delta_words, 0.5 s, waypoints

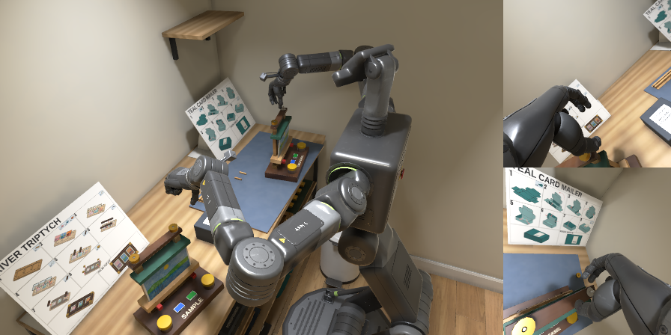R 63 713 1422, 4 100 -4, -38 5 93, 40, tips 15 19 124, 24 74 125, 6 75 125, -10 40 66, -21 39 60. L -247 684 806, -21 96 16, 75 26 -60, 55, tips 15 -12 124, 24 -82 125, 7 -82 125, -10 -40 66, -22 -39 60. Base. Camera 1860, -4 59 80, 100 7 0

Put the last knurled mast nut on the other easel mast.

R right 6 down 21 away 94 tipnear 1 ccw 33 tipleft 1 close 1t500500500i500499500m500499500r500500500l500500499 L near 1 open 1t500500500i500500500m500499500r500500500l500500500 B500500500
